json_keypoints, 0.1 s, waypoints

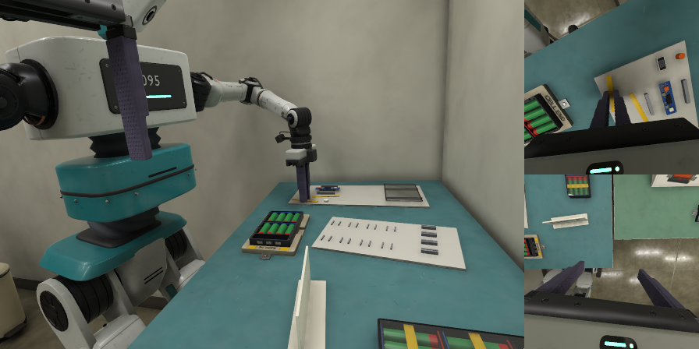R 372 -309 297, 0 0 -100, 0 -100 0, 128. L 305 417 20, 0 0 -100, 12 99 0, 11. Base. Camera 633 -452 329, -47 85 -23, 88 46 -10
{"right": {"points": [371.7, -309.1, 417.2, 371.8, -235.1, 297.2, 371.8, -383.1, 297.2]}, "left": {"points": [305.1, 417.7, 139.9, 307.1, 432.6, 19.8, 303.4, 401.7, 20.0]}, "base": [0.0, 0.0, 0.000]}

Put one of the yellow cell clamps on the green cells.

{"right": {"points": [372.6, -308.6, 417.3, 372.6, -234.6, 297.3, 372.6, -382.6, 297.3]}, "left": {"points": [305.3, 417.4, 168.8, 306.9, 431.2, 48.8, 303.6, 403.1, 48.8]}, "base": [0.0, 0.1, 0.000]}
